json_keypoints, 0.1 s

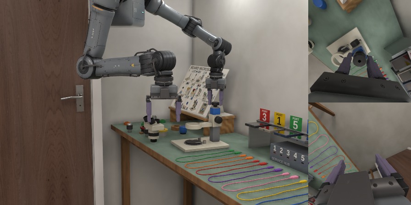R 269 -380 247, 0 0 -100, -96 -27 0, 94. L 429 204 216, 0 0 -100, 98 -18 0, 45. Base. Camera 511 -1732 528, -20 97 -16, 98 20 0
{"right": {"points": [269.4, -379.7, 367.3, 324.1, -364.5, 247.2, 214.3, -394.9, 247.4]}, "left": {"points": [428.9, 204.4, 335.7, 461.2, 198.1, 215.7, 396.8, 210.1, 215.6]}, "base": [0.0, 0.0, 0.000]}

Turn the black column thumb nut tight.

{"right": {"points": [269.5, -379.7, 367.6, 324.2, -364.5, 247.5, 214.3, -394.9, 247.7]}, "left": {"points": [428.8, 204.3, 336.3, 460.6, 213.3, 216.4, 397.8, 194.7, 216.3]}, "base": [0.0, -0.1, 0.000]}
